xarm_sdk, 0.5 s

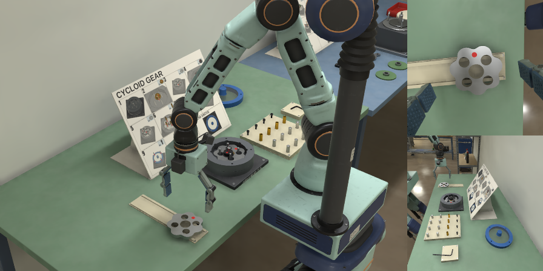R 305 214 81, 0 -1 -100, -98 -17 0, 122. Base. Camera -492 1080 1064, 54 -64 -55, -76 -65 0
arm.set_servo_cartesian([305.1, 213.5, 80.7, 180.0, -0.8, -79.9])
arm.set_gripper_position(751)
base.move(0.0, 0.0, 0.0)

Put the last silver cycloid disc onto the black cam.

arm.set_servo_cartesian([302.3, 228.1, 53.5, 180.2, 0.1, -76.3])
